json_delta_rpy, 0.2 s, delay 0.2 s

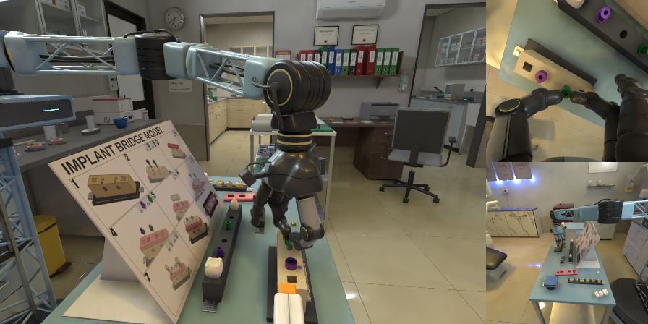R 899 -38 940, 0 -1 -100, -57 82 -1, 11, tips 0 -19 158, 30 95 177, 0 15 160, -30 95 176. Camera 917 -481 1224, -23 93 -29, 97 23 -1

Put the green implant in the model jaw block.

{"arm": {"position": {"x": -0.3, "y": 0.0, "z": 3.2}, "grip": 0.00}}
